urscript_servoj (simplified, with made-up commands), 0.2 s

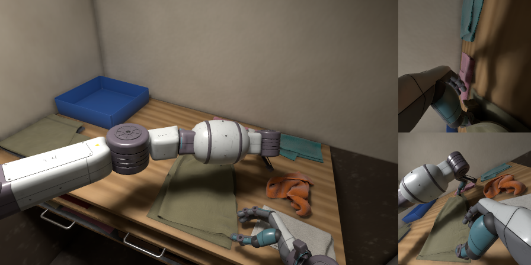R joints 57 82 -35 116 132 -33 16, 623 -277 60, -16 87 -47, 99 13 -8, 60, tips 21 18 154, 30 98 155, 5 99 155. L joints 118 -13 -90 38 29 -95 32, 964 -87 59, -1 77 -64, -100 -2 0, 60, tips 21 -17 153, 30 -98 154, 6 -98 154. Torso joints 366. Base. Camera 188 -336 683, 72 38 -58, 52 -85 9
right: servoj([0.9929, 1.4394, -0.6100, 2.0211, 2.2966, -0.5839, 0.2840])
right: rq_move(126)
right: set_thumb([0.021, 0.018, 0.154])
right: set_index([0.030, 0.098, 0.155])
right: set_middle([0.005, 0.099, 0.155])
left: servoj([2.0643, -0.2188, -1.5754, 0.6593, 0.4998, -1.6526, 0.5655])
left: rq_move(126)
left: set_thumb([0.021, -0.017, 0.153])
left: set_index([0.030, -0.098, 0.154])
left: set_middle([0.006, -0.098, 0.154])
set_torso([0.366])
set_base([0.000, 0.000, 0.0000])

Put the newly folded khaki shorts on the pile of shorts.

right: servoj([1.0666, 1.4534, -0.6116, 2.0336, 2.1560, -0.6406, 0.3820])
left: servoj([2.0826, -0.1728, -1.5059, 0.7384, 0.5334, -1.6730, 0.6116])
left: rq_move(125)
left: set_thumb([0.022, -0.017, 0.153])
set_base([0.000, 0.000, 0.0002])
